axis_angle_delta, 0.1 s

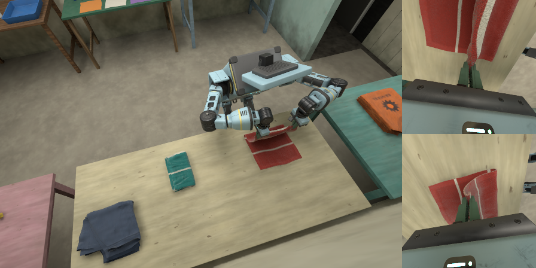R 475 -124 946, 4 1 -100, -100 1 -4, 4. L 478 123 948, 4 1 -100, -100 2 -4, 4. Base. Camera 953 -596 2000, -49 11 -86, 28 96 -4

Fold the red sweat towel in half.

right position: -0.2 0.0 0.1; gripper: 0.0
left position: -0.2 0.0 0.1; rotation: 0.04 -0.57 0.82 0.1; gripper: 0.0
base: 2.0 0.0 0.0
